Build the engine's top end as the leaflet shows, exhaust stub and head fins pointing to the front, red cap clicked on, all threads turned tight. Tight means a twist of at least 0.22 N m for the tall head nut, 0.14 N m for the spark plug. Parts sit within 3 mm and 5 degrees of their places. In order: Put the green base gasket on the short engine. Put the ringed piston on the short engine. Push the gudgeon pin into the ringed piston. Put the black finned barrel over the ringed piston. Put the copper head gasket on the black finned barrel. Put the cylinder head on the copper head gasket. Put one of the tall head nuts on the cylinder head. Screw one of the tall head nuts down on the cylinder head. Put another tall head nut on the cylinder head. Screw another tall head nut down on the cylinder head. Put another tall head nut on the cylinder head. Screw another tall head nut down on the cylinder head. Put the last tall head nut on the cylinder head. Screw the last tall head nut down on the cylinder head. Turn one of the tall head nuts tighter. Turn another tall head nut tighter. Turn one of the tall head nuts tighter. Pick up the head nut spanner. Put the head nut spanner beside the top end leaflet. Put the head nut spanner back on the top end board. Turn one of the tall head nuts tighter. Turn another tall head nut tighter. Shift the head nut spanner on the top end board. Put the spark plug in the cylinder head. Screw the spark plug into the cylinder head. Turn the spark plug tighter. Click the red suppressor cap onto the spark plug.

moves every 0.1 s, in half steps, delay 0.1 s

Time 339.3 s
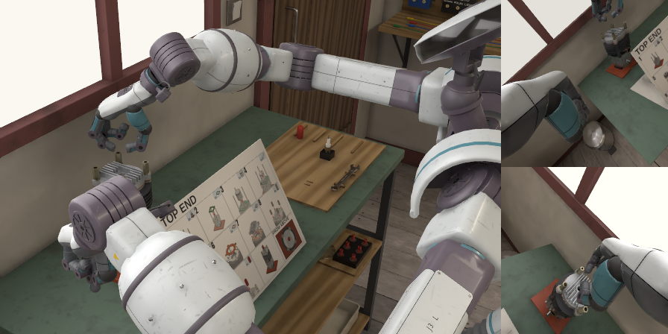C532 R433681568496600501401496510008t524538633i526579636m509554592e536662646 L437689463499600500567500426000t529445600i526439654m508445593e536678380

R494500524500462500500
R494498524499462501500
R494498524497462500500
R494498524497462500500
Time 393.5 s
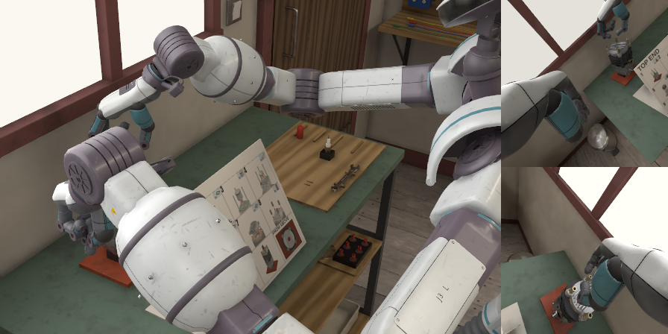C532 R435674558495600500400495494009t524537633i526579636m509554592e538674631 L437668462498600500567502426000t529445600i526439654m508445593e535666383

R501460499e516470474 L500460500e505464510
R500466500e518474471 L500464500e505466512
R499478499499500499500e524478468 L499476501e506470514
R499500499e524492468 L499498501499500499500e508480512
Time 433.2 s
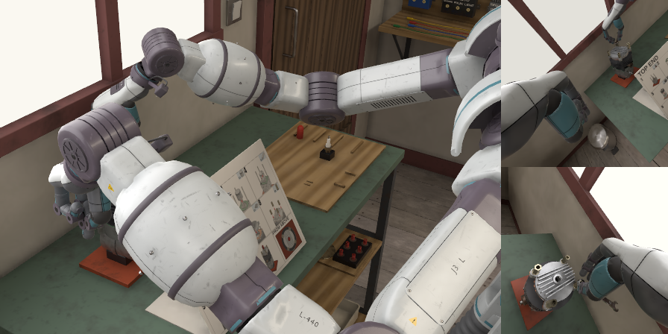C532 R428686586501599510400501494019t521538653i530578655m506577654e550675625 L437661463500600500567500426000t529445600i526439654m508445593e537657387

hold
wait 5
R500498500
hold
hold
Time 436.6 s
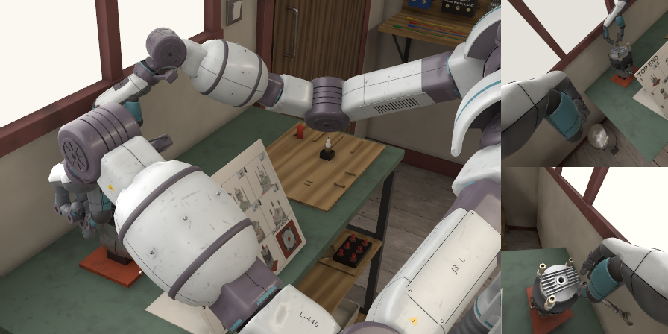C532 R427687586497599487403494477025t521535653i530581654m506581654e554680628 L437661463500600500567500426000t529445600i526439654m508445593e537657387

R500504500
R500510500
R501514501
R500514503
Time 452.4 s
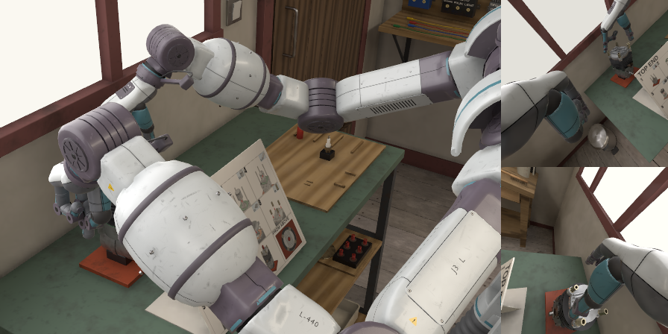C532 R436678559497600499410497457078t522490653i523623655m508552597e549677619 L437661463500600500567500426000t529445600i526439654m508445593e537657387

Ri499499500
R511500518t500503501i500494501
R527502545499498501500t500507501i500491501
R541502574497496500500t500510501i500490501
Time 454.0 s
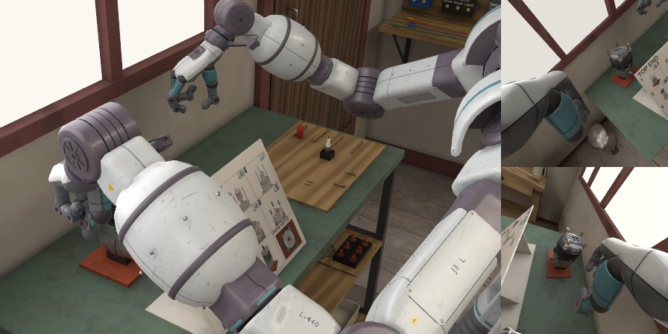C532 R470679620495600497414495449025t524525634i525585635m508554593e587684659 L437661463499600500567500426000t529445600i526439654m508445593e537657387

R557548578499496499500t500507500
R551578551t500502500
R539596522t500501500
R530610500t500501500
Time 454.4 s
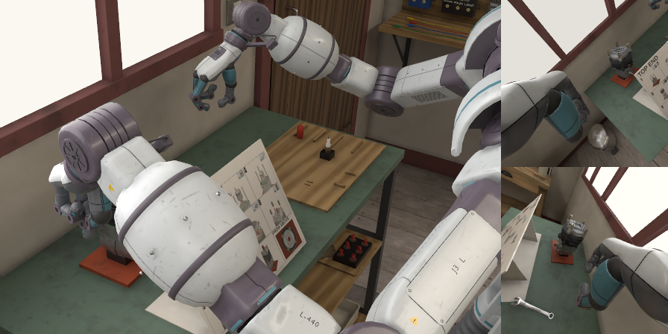C532 R482688636496600497415495447013t524534633i526581635m508554593e603687666 L437661463499600500567500426000t529445600i526439654m508445593e537657387

R526612491t500499500i500499500
R526612489t500502499i500496499m501500498
R526612489t500502500i499500500m501500500
R526614489t500502500
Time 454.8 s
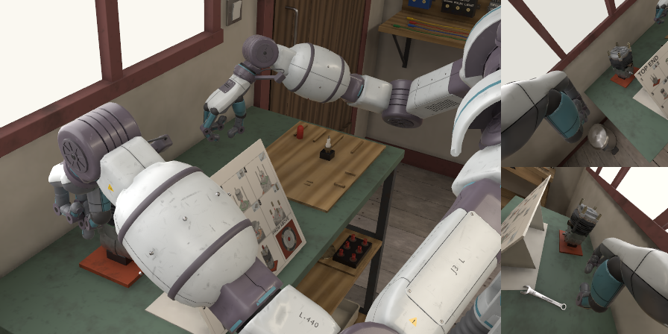C532 R487708635496600497415495447013t524534633i526580635m508554593e615696665 L437661463500600500567500426000t529445600i526439654m508445593e537657387

R525612490i500502500m500500501
R521612492i500501500
R512610495
R507594495
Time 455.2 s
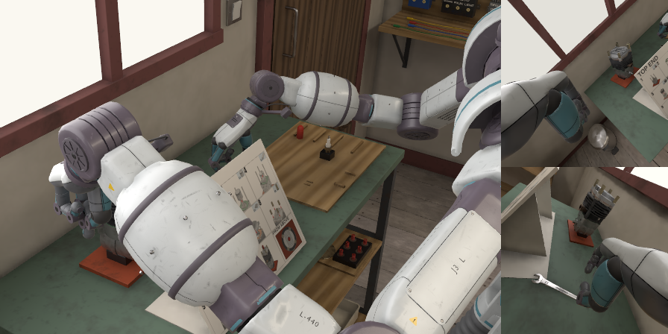C532 R493735633496600497415495447011t524536633i526580635m509554593e625704661 L437661463499600500567500426000t529445600i526439654m508445593e537657387

R501572499
R500542500
hold
R500502500
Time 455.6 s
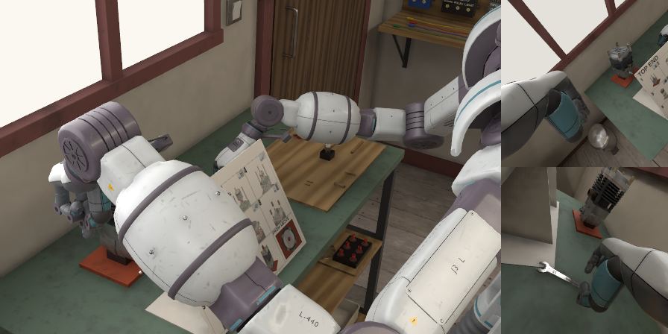C532 R493751633497600497415495447011t524536633i526580635m509554593e627708657 L437661463499600500567500426000t529445600i526439654m508445593e537657387

hold
hold
R501518501501500501500
R503534503503500500500
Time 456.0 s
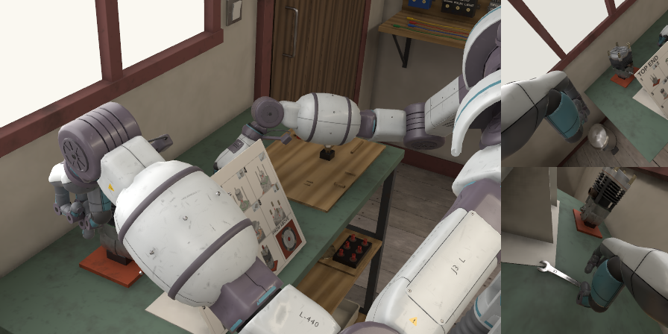C532 R493751633496600497415495447011t524536633i526580635m509554593e627708657 L437661463500600500567500426000t529445600i526439654m508445593e537657387

R503540503
R499528501
R500518500
hold
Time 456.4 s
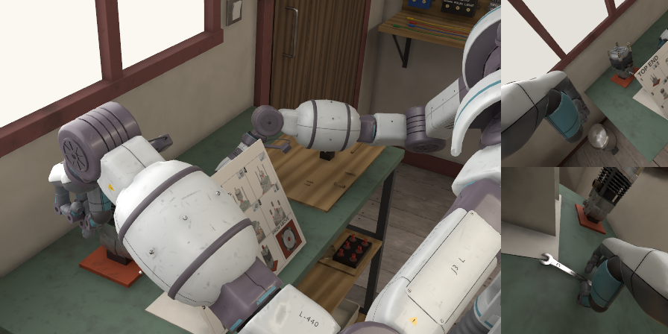C532 R494758633497600498415496447011t524536633i526580635m509554593e628710656 L437661463500600500567500426000t529445600i526439654m508445593e537657387

hold
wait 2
R500502500
R500504500
hold
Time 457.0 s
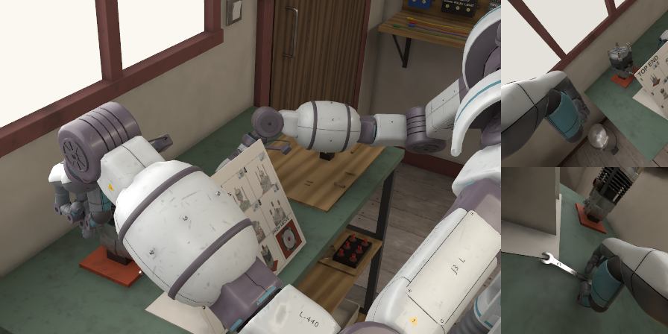C532 R494759633496600498415496447011t524536633i526580635m509554593e628710655 L437661463500600500567500426000t529445600i526439654m508445593e537657387

R499504499
R499504499
hold
hold
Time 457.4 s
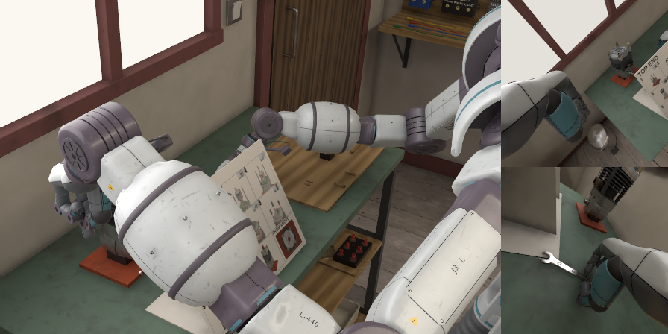C532 R494760633496600498415496447011t524536633i526580635m509554593e628710655 L437661463500600500567500426000t529445600i526439654m508445593e537657387

hold
Rt500503500i500497500
Rt500505500i500495500
hold
Ri500495500
Rt500502500i500495500
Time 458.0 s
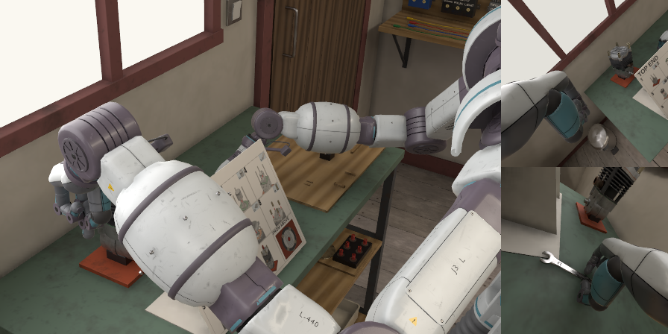C532 R494760633496600498415496447005t524540633i526576635m509554593e628710655 L437661463500600500567500426000t529445600i526439654m508445593e537657387

Rt500502500i501495500
Rt500503500i501495500
Rt500504500i501495500
Rt500501500i499500500
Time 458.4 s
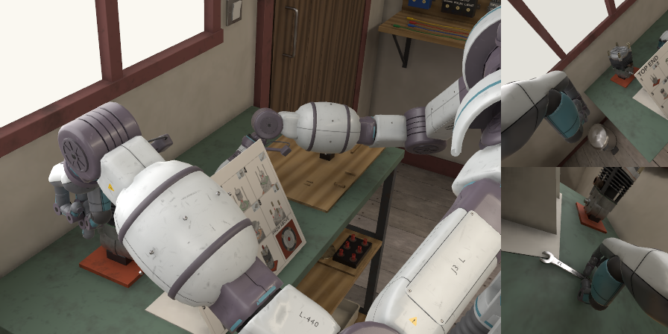C532 R494760633496600498415496447001t524542633i527572635m509554593e628710655 L437661463500600500567500426000t529445600i526439654m508445593e537657387

R500502500t500502498i500497498m500500499
R501504501m500500497
Rt501504498i501495498m500500496
R500502500i501496499m500500496
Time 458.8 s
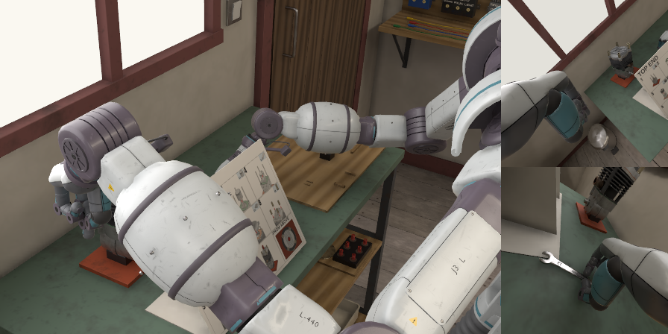C532 R494760633496600498415496447000t524543633i527570635m509554592e628710655 L437661463500600500567500426000t529445600i526439654m508445593e537657387

Rm500500497
R500504500
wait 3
R500500500
hold
hold
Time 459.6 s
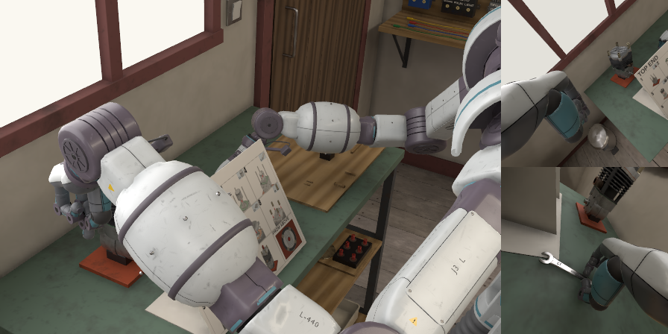C532 R494760633497600498415496447000t524543633i528570636m509554588e628710655 L437661463500600500567500426000t529445600i526439654m508445593e537657387

hold
Rt500502500i500498499
Rt500501500i500499500
Rt500499500i500501500
hold
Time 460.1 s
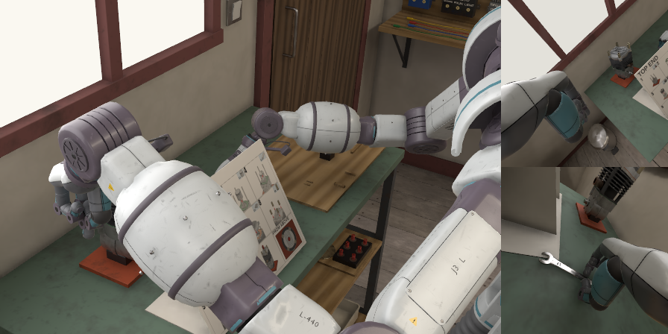C532 R494760633496600498415496447000t524543633i527570636m509554588e628710655 L437661463499600500567500426000t529445600i526439654m508445593e537657387

Rt500498500i500502500
Rt500498500i500502500
Rt500495500i499505500
Ri499506500m500500502
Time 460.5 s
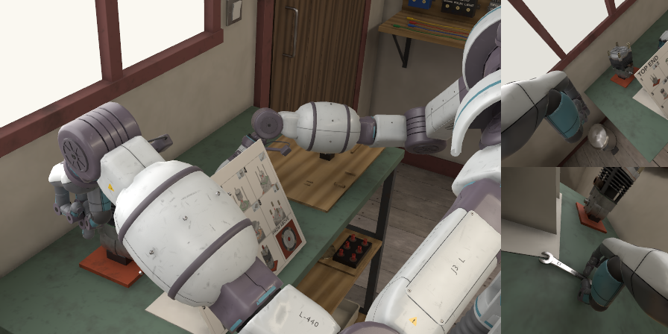C532 R494760633496600498415496447002t524541633i527572636m509554588e628710655 L437661463500600500567500426000t529445600i526439654m508445593e537657387

Rt500498500m500500504
hold
Rt500501500m500500503
R500502500499500501500
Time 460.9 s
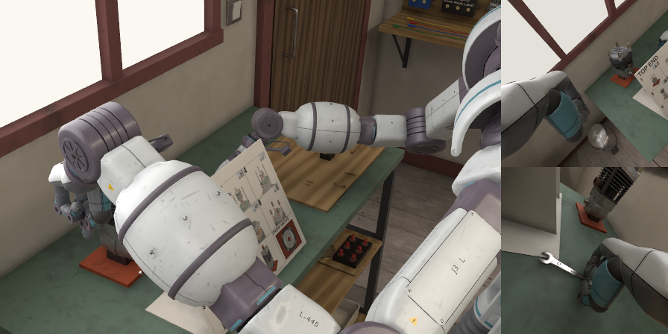C532 R494760633496600498415496447007t524538633i527578636m509554591e628710655 L437661463500600500567500426000t529445600i526439654m508445593e537657387

R503504500
R503504500497500503500
hold
R501500501499500504500m500500501
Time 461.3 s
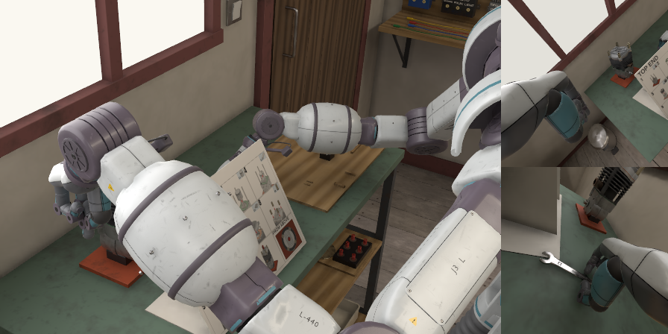C532 R494760633495600497415494447007t524539633i527578636m509554592e629711655 L437661463500600500567500426000t529445600i526439654m508445593e537657387

hold
R501500501499500501500t500500501
R500500500499500501500
R500502500497500503500
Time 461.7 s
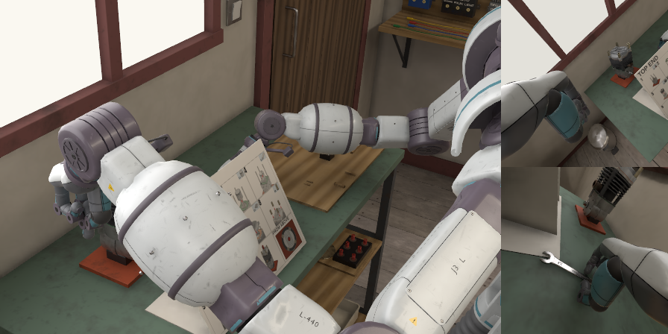C532 R494760633493600496416492447006t524539633i527578636m509554593e630711655 L437661463500600500567500426000t529445600i526439654m508445593e537657387

hold
R501502501
hold
hold
Rt500499500
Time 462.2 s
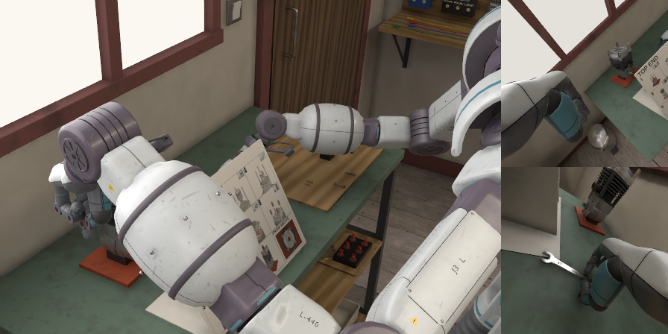C532 R494760634492600495416491447006t524539633i527578636m509554593e631711655 L437661463500600500567500426000t529445600i526439654m508445593e537657387

hold
R500504500
hold
hold
hold
Rt500498501
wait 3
Rt500501501i500497500
Rt500504501i500495500
Ri500495500
Rt500504501i501494500
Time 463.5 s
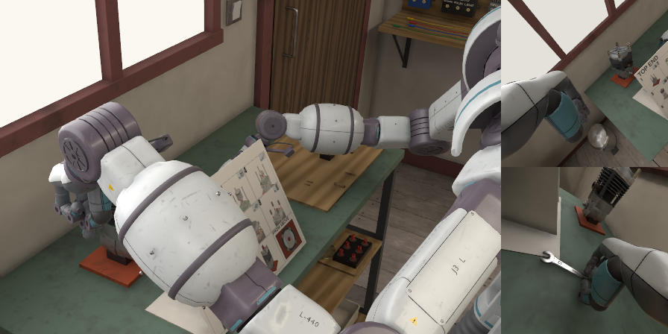C532 R494760634492600495416491447002t524541633i527574636m509554593e631711655 L437661463500600500567500426000t529445600i526439654m508445593e537657387

Rt500503500i501494499
Rt500499500i500499499
Rt500501498i500497497m500500498
Ri500498498m500500497
Rt501503499i501496499m500500496
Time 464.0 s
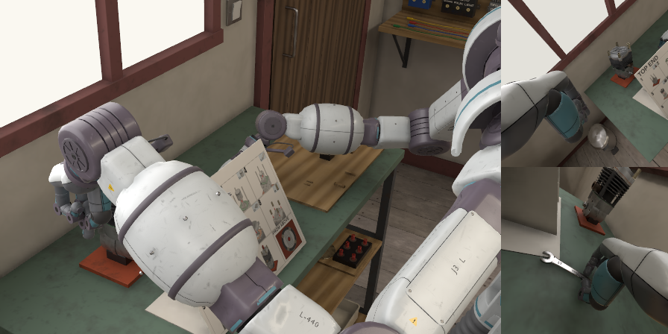C532 R494760633492600495416491447000t524543633i527571635m509554593e631711655 L437661463500600500567500426000t529445600i526439654m508445593e537657387

Rm500500496
hold
Rm500500497
Rt500503499
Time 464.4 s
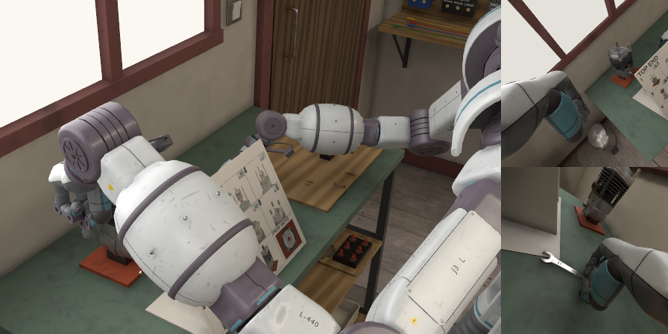C532 R494760634492600495416491447000t524543633i527571635m509554587e631711655 L437661463500600500567500426000t529445600i526439654m508445593e537657387

hold
hold
hold
hold
Rm500500501
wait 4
R500496500
R500490500
R500488500
R500488500t501504499i500496498
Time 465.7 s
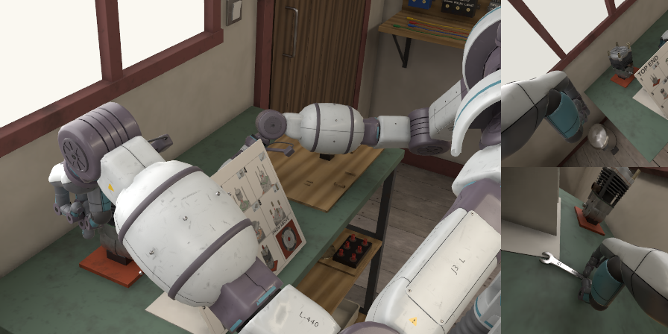C532 R494759633492600495416491447000t524543633i528570636m509554587e631711655 L437661463500600500567500426000t529445600i526439654m508445593e537657387

R500490500
Rt501505498i501495498m500500498
hold
Rt501507497i501494497m500501498
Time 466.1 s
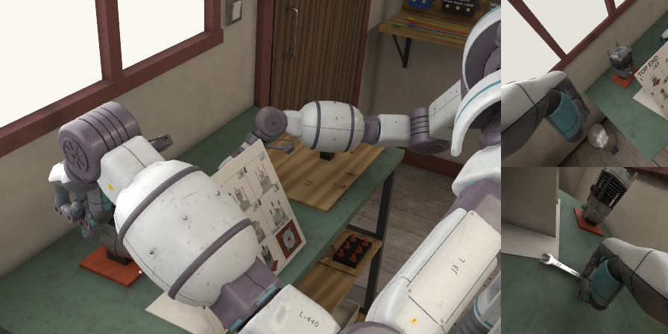C532 R494757633492600495416491447000t524543633i527570636m509554587e631711655 L437661463499600500567500426000t529445600i526439654m508445593e537657387

hold
Rt501508497i501493496m500501498
hold
hold
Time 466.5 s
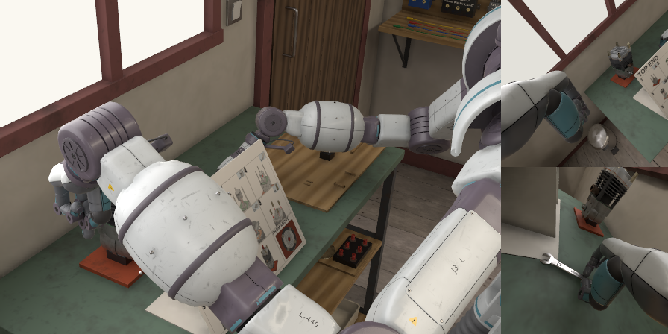C532 R494757633492600495416491447000t524544633i527570636m509555585e631711655 L437661463500600500567500426000t529445600i526439654m508445593e537657387

R500496500t501509496i501491496m500500498
R500490500
R502486504t501510495i502490494m500500497
R505486507
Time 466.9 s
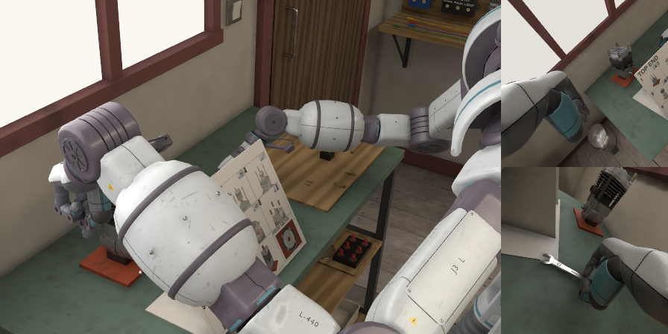C532 R494757633492600495416491447000t524544633i527570636m509555582e631710656 L437661463500600500567500426000t529445600i526439654m508445593e537657387

R508490512
R512494516
R514496518t501511495i502489494m500501499
R514496518
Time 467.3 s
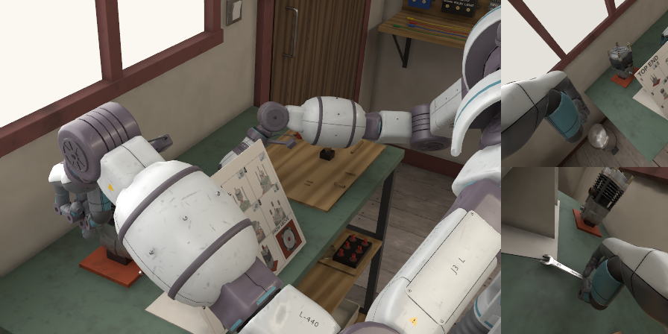C532 R496754636492600495416491447000t525544633i527570636m509555580e632709657 L437661463500600500567500426000t529445600i526439654m508445593e537657387

R512496516
R512496516
R512496516
R512496516
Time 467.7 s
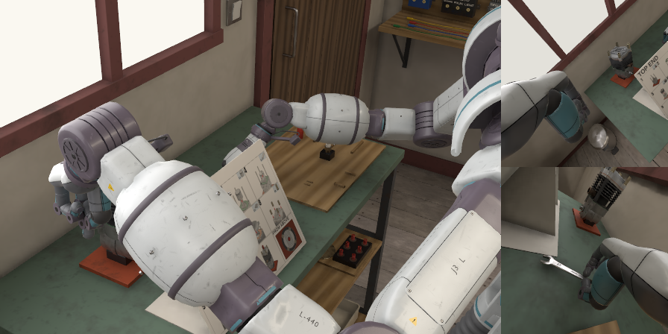C532 R498753639492600495416491447000t525544633i527570637m509556579e635708659 L437661463500600500567500426000t529445600i526439654m508445593e537657387

hold
hold
R500500500
hold
hold
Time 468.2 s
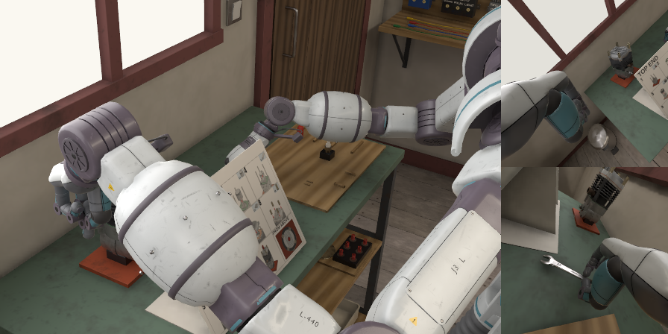C532 R500753641492600495416491447000t525544633i527570637m509556579e637707660 L437661463500600500567500426000t529445600i526439654m508445593e537657387

R503498503500498500500
R506498505497494500500
R509498508496490499500
R510496509496488499500
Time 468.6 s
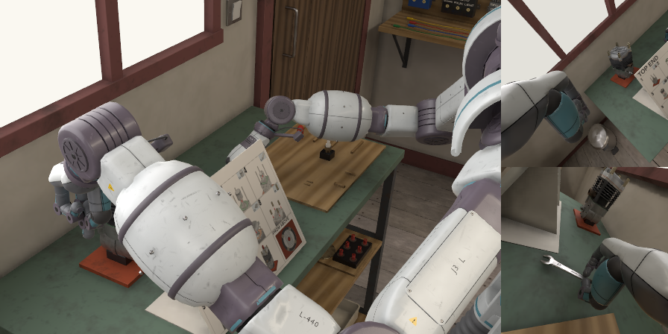C532 R501753642492599494417490445000t525544633i527570637m509556579e637706661 L437661463500600500567500426000t529445600i526439654m508445593e537657387

R515494513493482499500
R518494516493478499500
R522494520491474498500
R527494521491470498500
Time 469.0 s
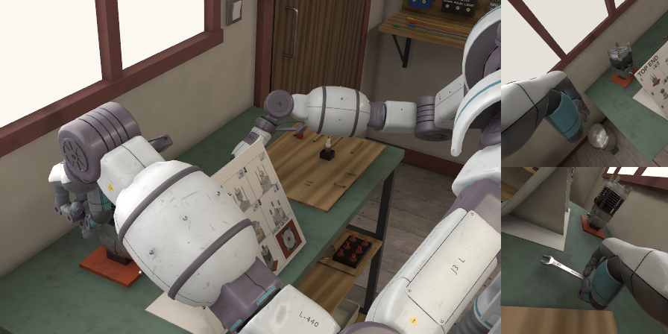C532 R504752645494599489425488435000t525544633i527570637m509556579e636704662 L437661463500600500567500426000t529445600i526439654m508445593e537657387

R530492524491468498500
R531494522493468496500
R531496520496468496500
R533496517496468496500
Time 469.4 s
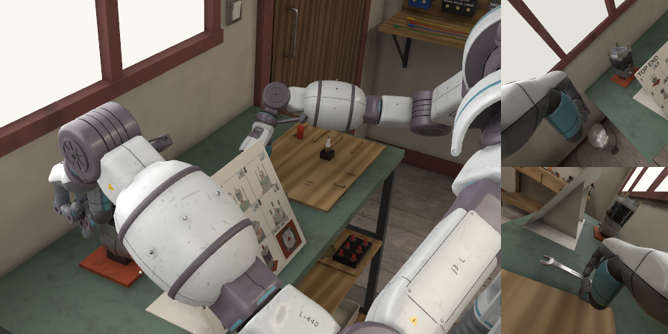C532 R510750649498598483442485420000t525544633i527570637m509556579e634702665 L437661463499600500567500426000t529445600i526439654m508445593e537657387

R535496515497470497500
R536500514499470499500
R535500512500470497500t501510495i502488492m500500499
R535498512500470497500
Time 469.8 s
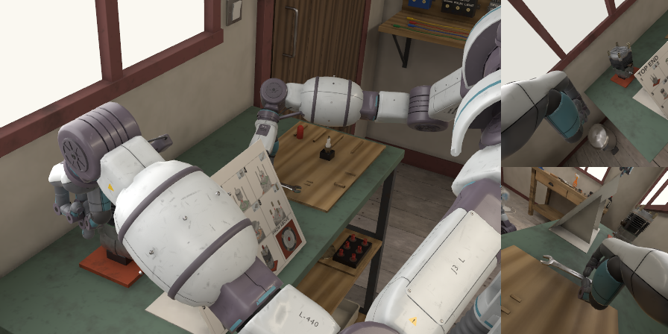C532 R518750652502598482461484410000t525544633i527570637m509556579e632699666 L437661463500600500567500426000t529445600i526439654m508445593e537657387

R535498512500470497500
R536500514500468497500
R536500514501470499500
R536500511501470499500
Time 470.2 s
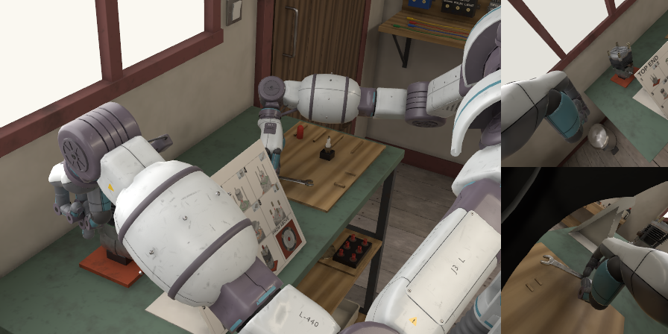C532 R525749655506598483481484403000t525544633i527570637m509556578e630697668 L437661463500600500567500426000t529445600i526439654m508445593e537657387

R537500509500470497500
R536500508500470497500
R536500508501472499500
R537500506501472499500
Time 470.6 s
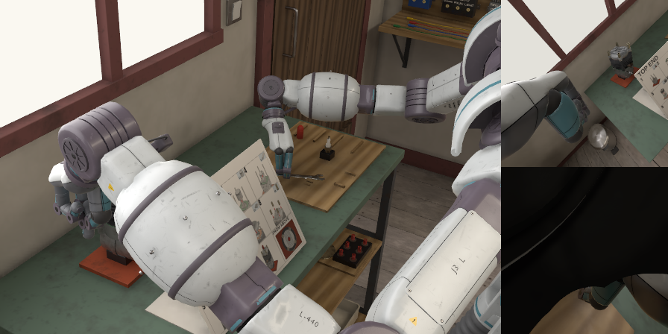C532 R532749657510598484500484401000t525544633i527570637m509556578e630695670 L437661463500600500567500426000t529445600i526439654m508445593e537657387

R536498508501472499500e502476518
R537500506500472497500e503464527
R537500506500472497500e504460528
R537500506499474499500e506460524
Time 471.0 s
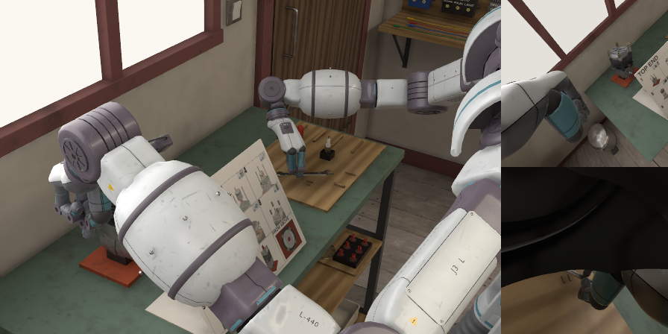C532 R541750659513598488522485404000t525544633i527570637m509556578e631690673 L437661463500600500567500426000t529445600i526439654m508445593e537657387

R537498506500474500500e506460524
R537498506500474500500e506460524
R540504504500474497500e504464522
R537500504499474499500e504466520
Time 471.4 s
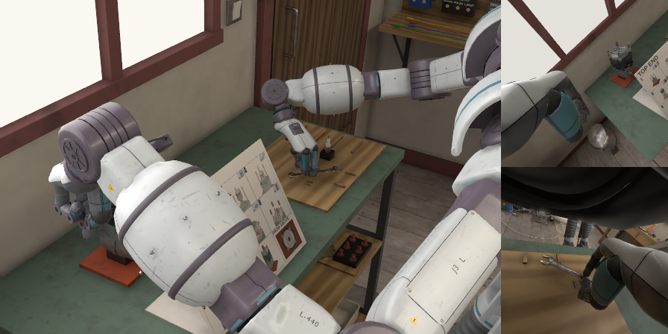C532 R548750660515598490538485409000t525544633i527570637m509556578e632682678 L437661463500600500567500426000t529445600i526439654m508445593e537657387

R536498502500474500500e506474514
R538500502500474500500e509474514
R538502499500474497500e506472514
R537500501500476497500e508476512
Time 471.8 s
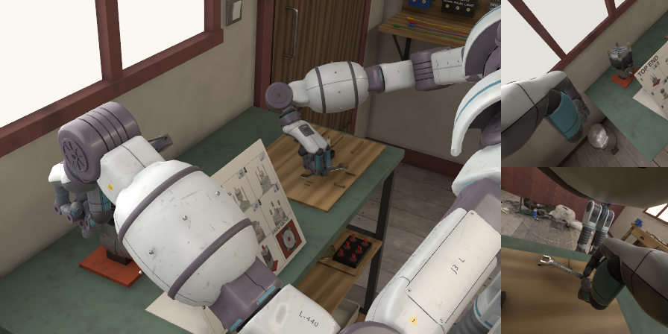C532 R556750660516598493555485417000t525544633i527570637m509556578e634675682 L437661463500600500567500426000t529445600i526439654m508445593e537657387

R535500499500476500500
R538502499500476500500
R538500499500476500500e513480509
R538500499500476500500e508472512
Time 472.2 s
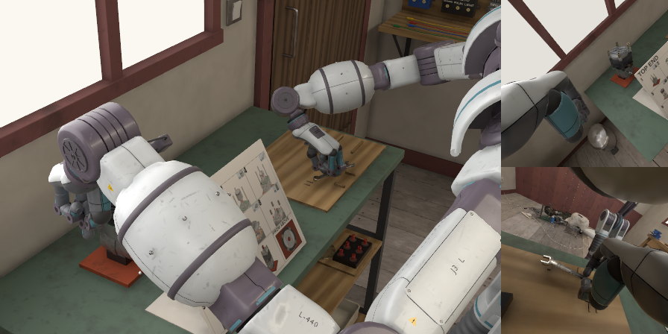C532 R565750661518598497570485430000t525544633i527570637m509556578e637671684 L437661463500600500567500426000t529445600i526439654m508445593e537657387

R534500498501478499500e508476510
R531502498500480497500
R524500500499484499500t501509496i503488492
R521500500500488500500
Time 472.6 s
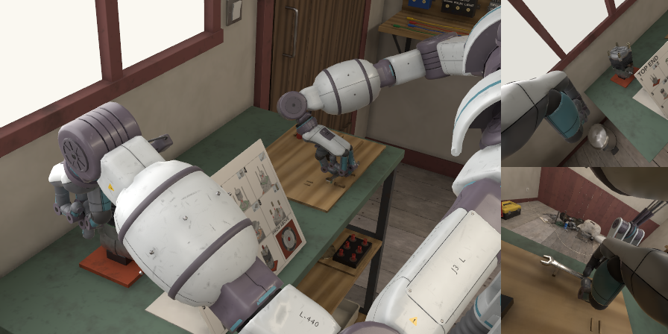C532 R571751661518598500579485441000t525544633i527570637m509556578e639667686 L437661463500600500567500426000t529445600i526439654m508445593e537657387

R516500501501492499500
R510500498501494499500
R504500498
R500500500500498500500
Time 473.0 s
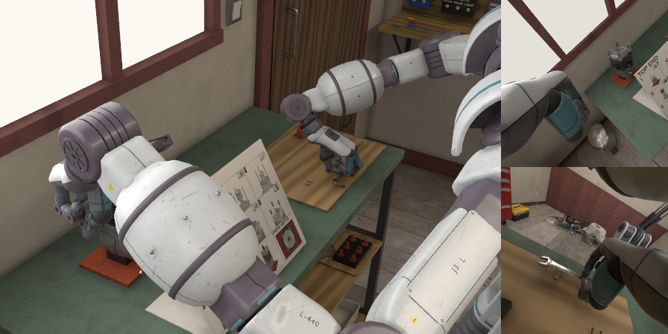C532 R575751661518598501583485447000t525544633i529570637m509556578e641666686 L437661463500600500567500426000t529445600i526439654m508445593e537657387

hold
R500500500
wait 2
R500502500
R500506500
